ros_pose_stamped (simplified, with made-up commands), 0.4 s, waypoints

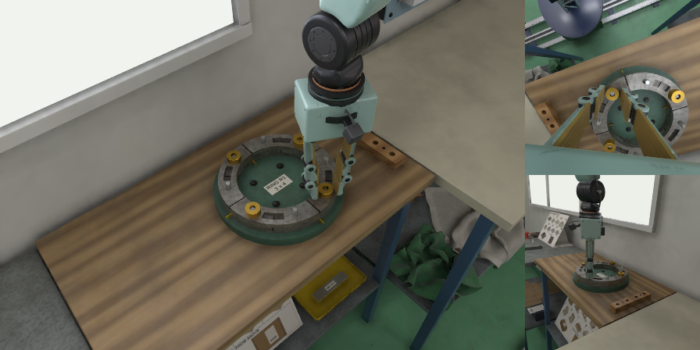R 103 -604 900, 1 0 -100, 87 -49 1, 39. Base. Camera 554 -224 1585, -41 -53 -74, -76 65 -5
pose: {position: {x: 0.1027, y: -0.6045, z: 0.9004}, orientation: {x: 0.863, y: 0.505, z: 0.002, w: 0.002}}
gripper: {position: 0.0388}
base: {forward: 0.0000, left: 0.0000, turn_left: 0.000}

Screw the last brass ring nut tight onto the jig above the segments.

pose: {position: {x: 0.1023, y: -0.6045, z: 0.9008}, orientation: {x: 0.655, y: 0.756, z: -0.002, w: 0.001}}
base: {forward: -0.0005, left: 0.0000, turn_left: 0.000}
